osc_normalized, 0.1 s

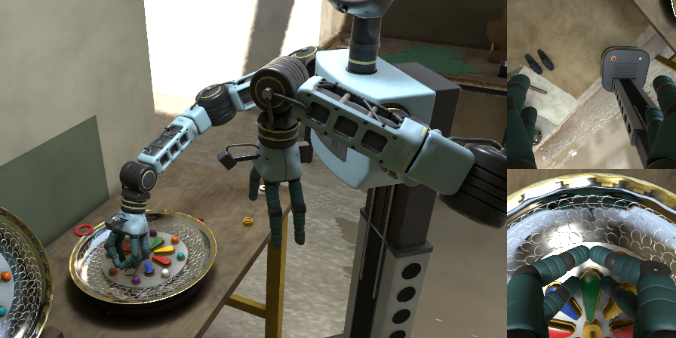R 616 -43 104, 27 32 -91, 76 -65 0, 0, tips 18 -9 128, 19 6 127, -19 16 130, -19 -18 131. L 353 325 457, 0 0 -100, 0 -100 0, 112, tips 19 66 131, 19 -66 131, -19 -66 131, -19 66 131. Base. Camera 567 944 919, -24 -83 -50, -96 27 1

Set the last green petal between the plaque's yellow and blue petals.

[0.002, -0.007, -0.031, -0.001, 0.001, 0.007, 1.00, 0.000, 0.000, 0.000, 0.000, 0.000, 0.000, 0.000, 0.000, 0.000, 0.000, 0.000, 0.000, 0.000, 0.000, 0.000, 0.000, 0.000, 0.000, -1.00, 0.000, 0.000, 0.000, 0.000, 0.000, 0.000, 0.000, 0.000, 0.000, 0.000, 0.000, 0.000, 0.000, 0.000, 0.000]
